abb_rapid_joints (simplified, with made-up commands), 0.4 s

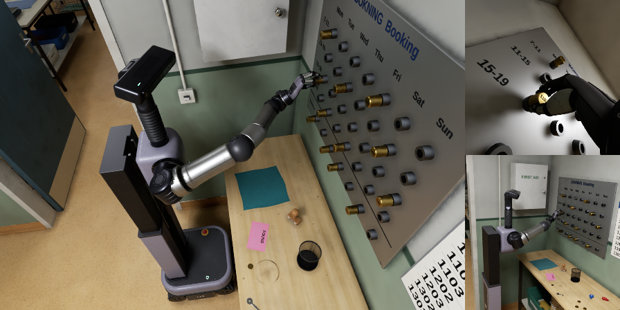R joints 111 -4 66 65 -12 73 -60, 665 150 1339, 100 5 -4, 4 -2 100, 20, tips 13 24 107, 19 57 105, 3 57 104, -8 34 56. Torso joints 832. Base. Camera 279 -757 1994, 2 66 -75, 99 -12 -7
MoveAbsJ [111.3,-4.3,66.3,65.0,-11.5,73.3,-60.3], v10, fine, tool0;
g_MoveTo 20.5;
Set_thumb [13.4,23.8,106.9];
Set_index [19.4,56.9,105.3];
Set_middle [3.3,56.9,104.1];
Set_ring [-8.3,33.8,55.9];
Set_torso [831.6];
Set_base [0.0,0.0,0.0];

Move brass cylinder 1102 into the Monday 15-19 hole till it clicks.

MoveAbsJ [112.1,-4.1,66.5,66.6,-10.4,74.5,-61.0], v20, fine, tool0;
g_MoveTo 5.8;
Set_thumb [15.5,59.7,92.7];
Set_index [17.7,41.0,99.5];
Set_middle [3.7,41.0,96.8];
Set_ring [-8.1,33.3,55.6];
Set_base [-0.1,0.0,0.0];
